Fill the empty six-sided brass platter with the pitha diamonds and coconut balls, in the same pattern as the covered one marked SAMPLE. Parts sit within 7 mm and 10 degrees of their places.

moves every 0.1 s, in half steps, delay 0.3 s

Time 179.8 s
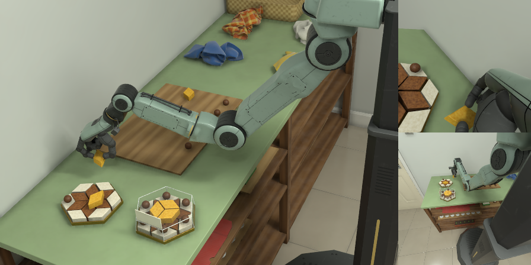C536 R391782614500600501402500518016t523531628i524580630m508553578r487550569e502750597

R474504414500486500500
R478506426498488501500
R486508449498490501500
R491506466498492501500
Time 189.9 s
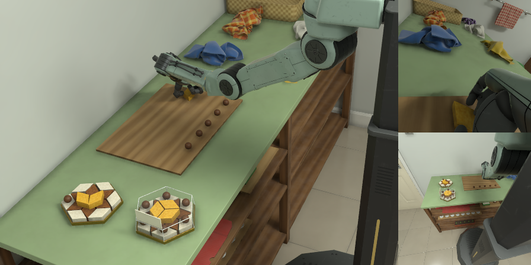C536 R464798735485596525586500551025t523525629i522587630m508552590r487548580e510733642

Rt500502500i500498500
Rt499505500i500495500
Rt500505500
R500500500t500504500i501495500
Rt500498500i500499500
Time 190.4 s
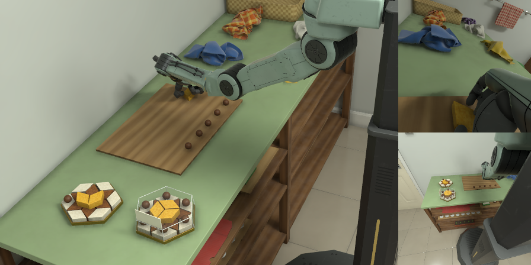C536 R464798735485596525586500551025t523525629i522586630m508552590r487548580e510734642

Rt500500499i500498499m500500498r500500498
Rt500502499i500497499m500499496r500500496
Rt500504499
R499498498i500496499m500500496r500500496
R499492498m500500496r500500497
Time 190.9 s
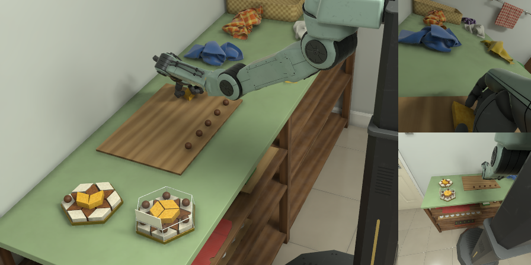C536 R465798735485596525586500551020t522528629i523582630m508552588r487548578e510734642

R501484502t501503499i501496499m500500496r500500497
R501472502t500504499m500500496r500501497
R499462498500498500500r500501497
R490454482500492500500m500501497
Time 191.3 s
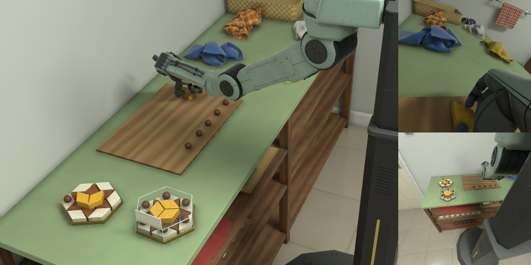C536 R464797735485596525586500551018t522530629i523581630m508552583r487548574e510734641

R481452460500486500500i500496499r500501498
R465458435500478500500
R454470416500474500500
R451484408500472500500
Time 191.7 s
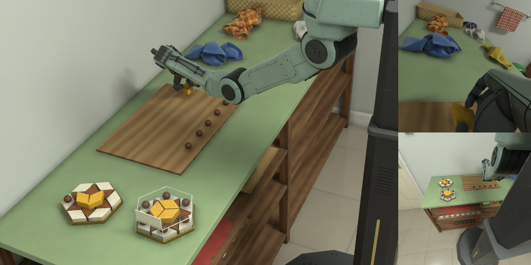C536 R463788732484596525584500554017t522530629i523581630m508552579r487550570e511737640

R449494405499472498500
R448498403499472498500
R448500403500472500500
R448502403500470500500
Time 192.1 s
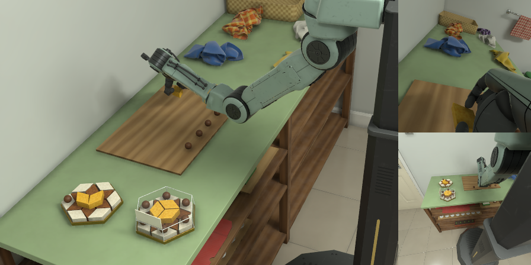C536 R453782714479595521571500570017t522531629i523580630m508553578r487550569e513747628

R448502403500470500500
R446500404498472501500
R446500404498472501500
R449500405500472500500t501504499i501496499m500501500r500501500
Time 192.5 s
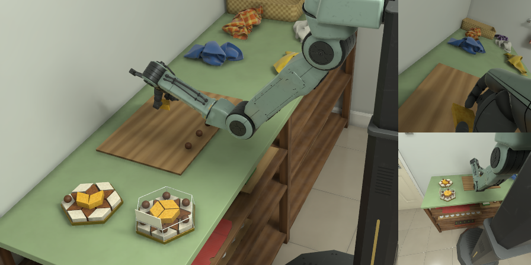C536 R441782692476596517554499584016t522531629i523580630m508553578r487550569e514754616

R449500405498472501500
R449500405498472501500t500503499
R449500405500472500500i500497499m500500501r500499501
R449500405500470500500t500502499m500499502r500499502
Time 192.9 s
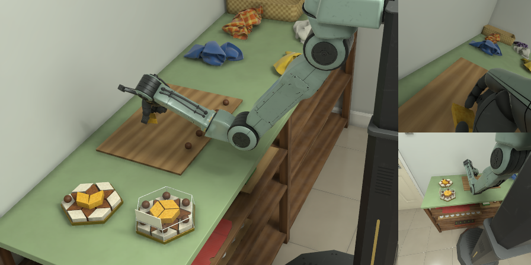C536 R429782670473596511535499594016t523531629i523580631m508553578r487551569e514758606

R449500405498470501500m500499503r500499503
R449500405498472501500
R449500405498472501500
R449500405498472501500
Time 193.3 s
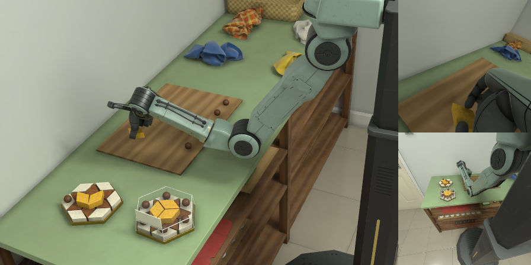C536 R418782648471596505513499599015t523532629i523580631m508553580r487550571e513759597

R449498405498472501500
R449500405500470500500
R449502405500470500500
R449500405498472501500
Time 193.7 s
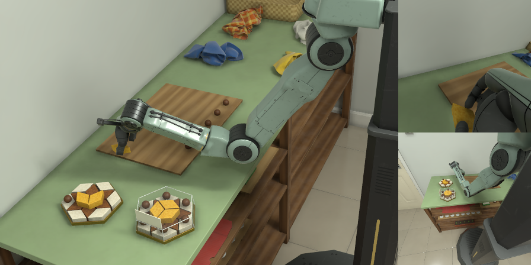C536 R406782626471596498492499600015t523532629i523580631m508553581r487550572e511758590

R450500407498472501500
R455506417498472501500t500503499i501496499
R461508428498472501500i501495498m500500499r500500499
R472508449498478501500t500504499m500501498r500501498
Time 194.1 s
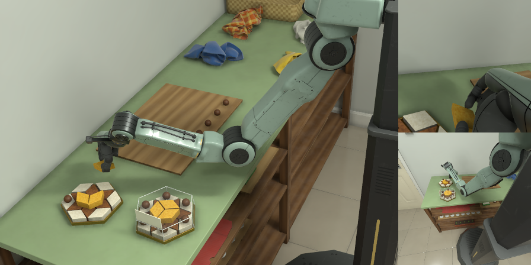C536 R395783604473596492470499595015t523532629i523580631m508553581r487550572e507755583

R481506465499482503500
R490504485m500500498r500501498
Ri500496499m500500499
Rt500503499i500497499
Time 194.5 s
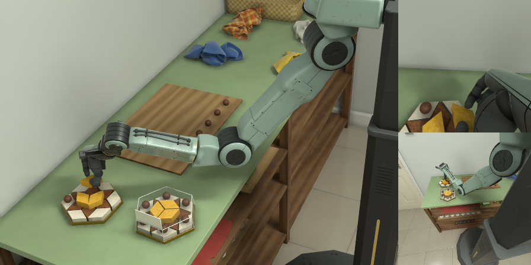C536 R387784590475596487453500588015t523532629i523579631m508553580r487551571e503752579

Rm500500502r500499502
Rt500502499
Rm500499502r500499503
Rm500500502
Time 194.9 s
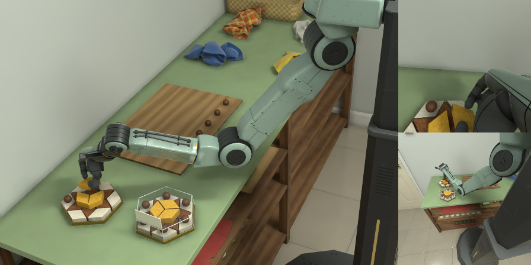C536 R386785589474596486450499587015t523532629i523579631m508553579r487551569e503752578

R502498504
hold
hold
hold
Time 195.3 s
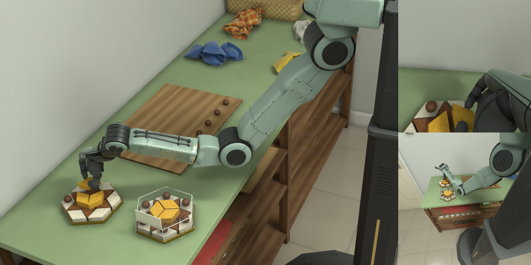C536 R386785589474596486450500587015t523532629i523579631m508553581r487550572e503752579

R497506499500498500500
R496514500499496498500
R496516502
R499516503500498500500
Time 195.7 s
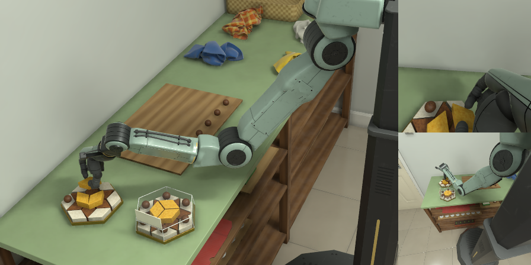C536 R386785589474596486450500587015t523532629i523579631m508553582r487550573e503752579

R502520499
R502524499
R499520498
R499512498
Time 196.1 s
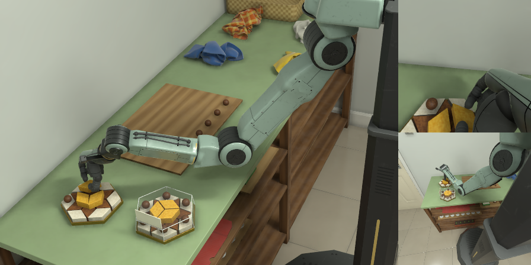C536 R386789589475596485448500586015t523532629i523579631m508553582r487550573e503752579

hold
hold
hold
R501500502
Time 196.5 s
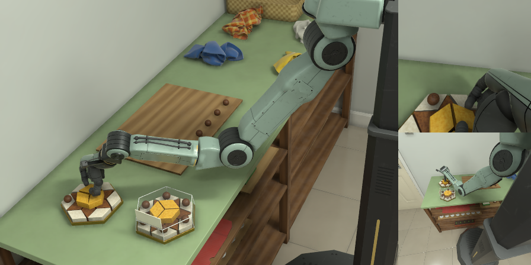C536 R386792589475596485448500586015t523532629i523579631m508553582r487550573e504753579

R500500500i501498499
Rt500501500i500499500
Rt500499500i500501500
R501500502
R500500500t500499500i500501500
R500500500t500497500i499504500m500500503r500499503
